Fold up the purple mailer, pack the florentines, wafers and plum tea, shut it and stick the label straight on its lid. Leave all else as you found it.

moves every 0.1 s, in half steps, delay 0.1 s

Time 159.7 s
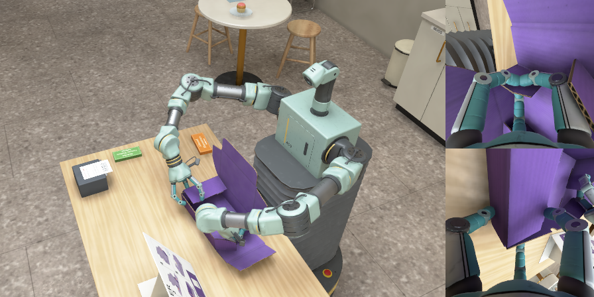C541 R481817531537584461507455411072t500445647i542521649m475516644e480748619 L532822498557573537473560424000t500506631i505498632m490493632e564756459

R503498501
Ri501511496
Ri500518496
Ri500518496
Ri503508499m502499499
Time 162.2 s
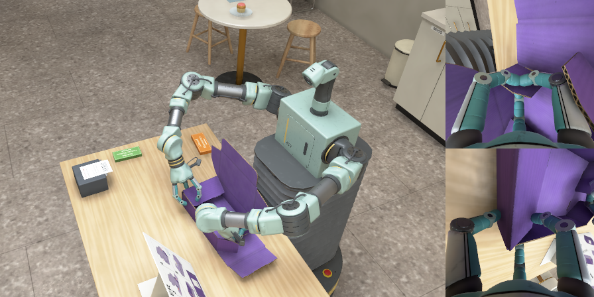C541 R482819531530590470514464408059t500446646i525514646m474513646e481744614 L532822498557573537473560424000t500506631i505498631m490493632e564756459

R508504498511496512500t500491500m498503498
R507504500510496510500t500505501m503502500
R505504501507496508500t500512501m509501502
hold
Rt500506500m506497501 Lm523517476
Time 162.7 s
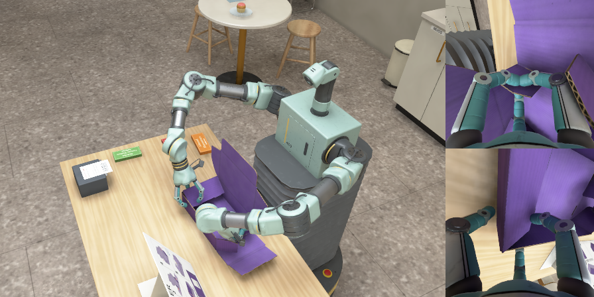C541 R483819531525593475518470407058t500449647i525514646m474517647e482740611 L532822498557573538473560424000t500506631i505498631m490493632e564756459

Rm509493499
Rm511490497
Rm513489496
Rm512490494
R503500501t500502499m510493494
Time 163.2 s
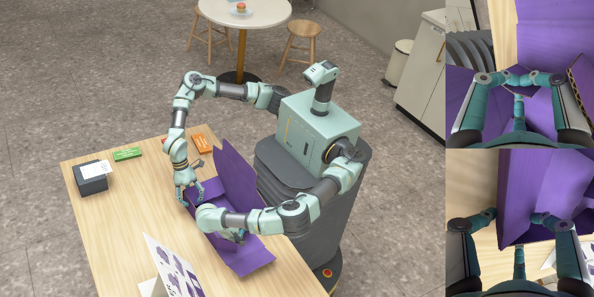C541 R483819531525593475519470406052t500450647i525514646m480510647e482740611 L532822498557573537473560424000t500506631i505498631m490493632e564756459

hold
hold
Rt500503500i491496500m492504500
Rt500505501i491496502m489506500
Rt500508501m489506499
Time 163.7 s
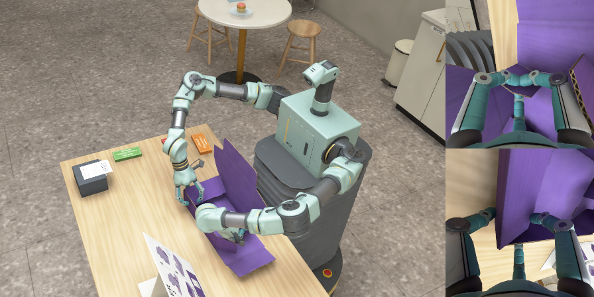C541 R483820531525593475519470406053t500449646i522513648m475511645e482740611 L532822498557573537473560424000t500506631i505498631m490493632e564756459

Rt500509501m489508499
Rt500510500m496504500
Rt500510499m503499501
Rt500510498m507496501
hold
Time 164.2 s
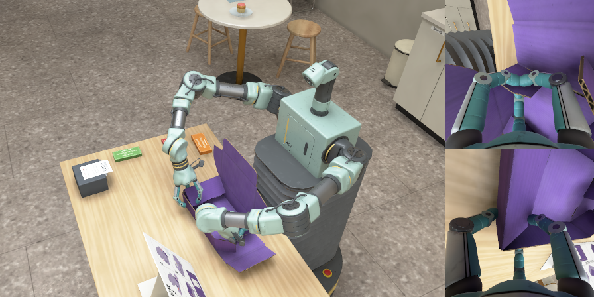C541 R483820531525594475519470406052t500453647i519513650m472514645e482740611 L532822498557573537473560424000t500506631i505498631m490493632e564756459

hold
hold
R505500497504500502500
R504502495507500505500
R506504494511500507500
R506506494514500508500t500497500m503498500
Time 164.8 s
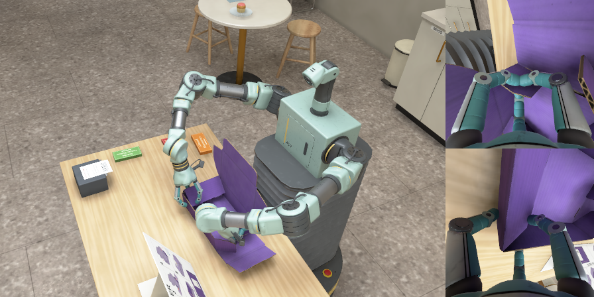C541 R483820531523595479520474406050t500454647i519512649m473514646e483739608 L532822498557573537473560424000t500506631i505498631m490493632e564756459

R506506494514498508500t500494500m504497499 Lm522518476
R505508497512498509500t500492500m506496499
R503508498511498507500t500494500m507496499
R504508500511498507500t500501500m507497498
Rt500504500m507498498
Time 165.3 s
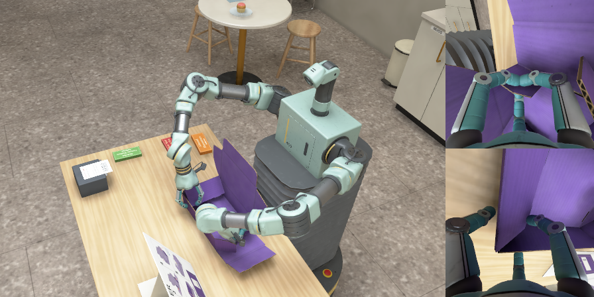C541 R483822530517598488522484404051t500447647i518511649m475511645e485737602 L532822497557573538473560424000t500506631i505498631m490493632e564756459

hold
Rt500504500m498503501
Rt500506500m495505501
R501500502t500508500m494507501
Rt500509500m496504501
Rm501499500
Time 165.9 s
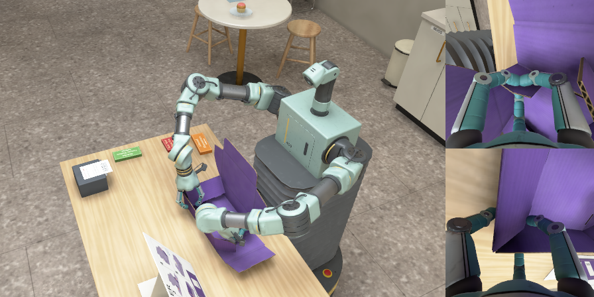C541 R483822531517598489523486404052t500451647i517512649m472516646e485736601 L532822498557573537473560424000t500506631i505498631m490493632e564756459

Rt500508499
Rt500517499i494494498m504498501
Rt500522500i485489494
hold
Ri491491496
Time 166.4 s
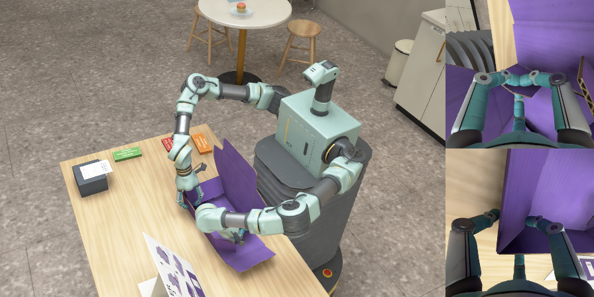C541 R482822531516598490523486404040t500459648i511508647m474514647e485736601 L532822498557573537473560424000t500506631i505498631m490493632e564756459

Ri499494499m503499499
Rt500515497i501495499m504499498
Ri502495499m505498497
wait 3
R508500498
R507498500
R506498503
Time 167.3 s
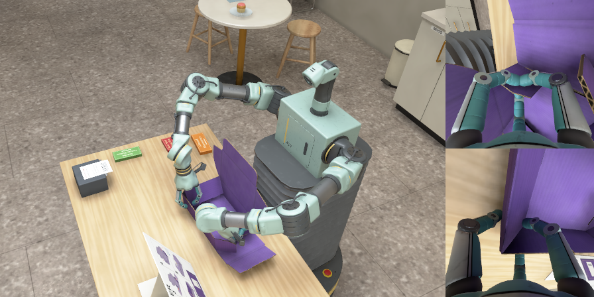C541 R482822532516598490523486404038t500460649i510508647m475515646e485736601 L532822498557573537473560424000t500506631i505498631m490493632e564756459

R506498503m500499501
R506498506i500494499m501498502
R504498507m502496502
R504500507i499493498m504495500
R502500508t500510498i499492498m505495499
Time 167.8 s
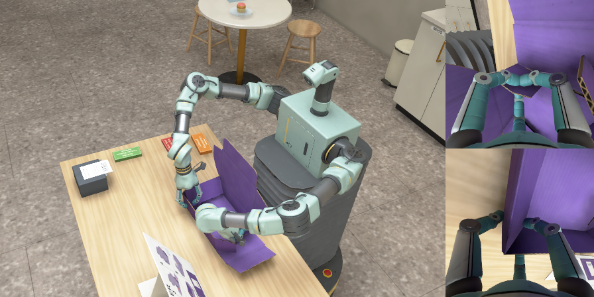C541 R482822533516598489523486404037t500464649i510509648m474514649e485736603 L532822498557573537473560424000t500506631i505498631m490493632e564756459

R501502509m507495496
R501502509
R500502507
hold
R500500504
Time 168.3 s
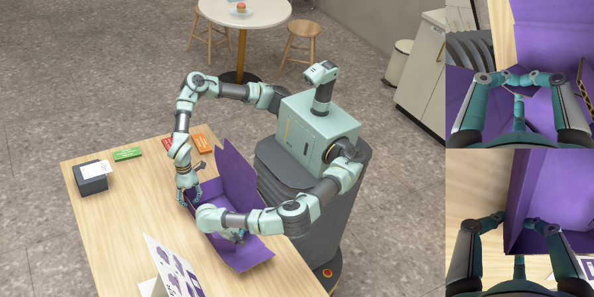C541 R482823534517598489523485404035t500466648i511509648m475514647e484736604 L532822497557573538473560424000t500506631i505498631m490493632e564756459

hold
hold
R499502505503500501500
R500504507504500502500
R498506508
R496508509504500502500t500510498m501501499
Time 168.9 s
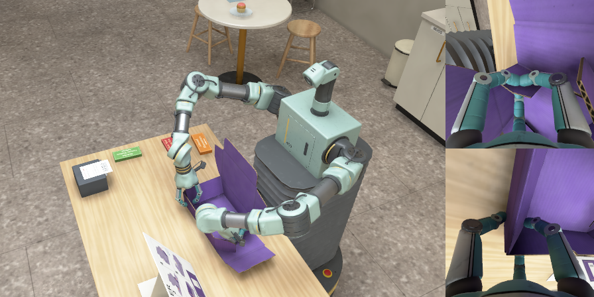C541 R482823534516598490523487403034t500468648i511509648m475514647e485736604 L532822497557573538473560424000t500506631i505498631m490493632e564756459

R497508511504500502500t500513498
R495510512506500503500t500514498m501501500
R496510509i498490497m502500500
R495510507505498504500t500509498m503498500
R497510506t500506498i497488496m504496499
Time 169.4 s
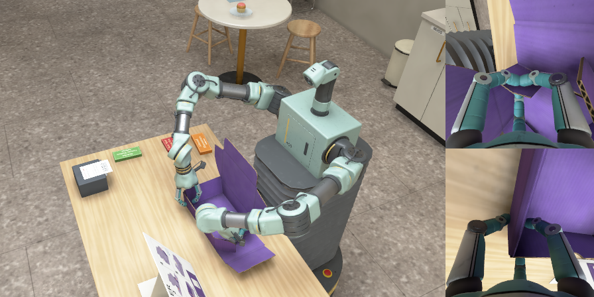C541 R481824536514599493523490403031t500475648i511511648m475516647e485736603 L532822497557573537473560424000t500506631i505498631m490493632e564756459

hold
hold
R499506505
hold
Rt500511499i494493498m500499500
Rt500516499i484487489
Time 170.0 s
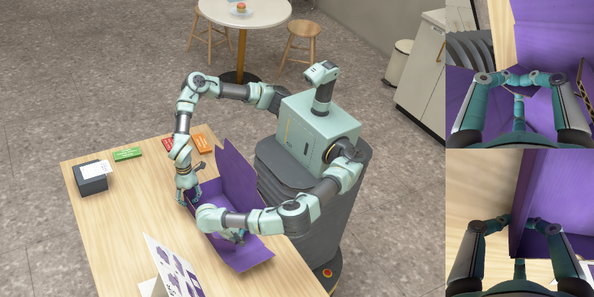C541 R481824536514599494523491403030t500476648i511510647m475515647e485735602 L532822497557573538473560424000t500506631i505498631m490493632e564756459

hold
Ri485484489m502498499
Rm503497498
Ri487483489m504496497
Ri487483490m505496498
